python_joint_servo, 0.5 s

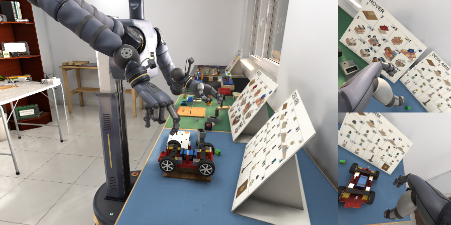R joints 44 132 -78 133 62 -22 51, 282 -519 952, 0 0 -100, 94 -34 0, 76, tips 15 1 125, 24 92 125, 6 92 126, -10 40 66, -21 39 60. L joints 23 12 -69 125 -23 -82 140, 426 -101 926, 45 -81 -38, -79 -56 25, 70, tips 15 -4 124, 24 -89 126, 6 -89 126, -10 -40 66, -21 -39 59. Torso joints 679. Base. Camera 428 -1131 1216, -18 93 -33, 98 19 0
right.servo_j([0.774, 2.307, -1.357, 2.313, 1.079, -0.390, 0.885])
right.gripper.move(0.076)
right.move_thumb(0.015, 0.001, 0.125)
right.move_index(0.024, 0.092, 0.125)
right.move_middle(0.006, 0.092, 0.126)
right.move_ring(-0.010, 0.040, 0.066)
right.move_little(-0.021, 0.039, 0.060)
left.servo_j([0.402, 0.214, -1.213, 2.181, -0.406, -1.433, 2.449])
left.gripper.move(0.070)
left.move_thumb(0.015, -0.004, 0.124)
left.move_index(0.024, -0.089, 0.126)
left.move_middle(0.006, -0.089, 0.126)
left.move_ring(-0.010, -0.040, 0.066)
left.move_little(-0.021, -0.039, 0.059)
torso.move(0.679)
base.move(0.000, 0.000, 0.000)

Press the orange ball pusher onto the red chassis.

right.servo_j([0.775, 2.311, -1.363, 2.314, 1.078, -0.384, 0.883])
left.servo_j([0.401, 0.213, -1.214, 2.179, -0.407, -1.433, 2.449])
left.move_little(-0.021, -0.039, 0.060)
base.move(0.000, 0.000, 0.020)
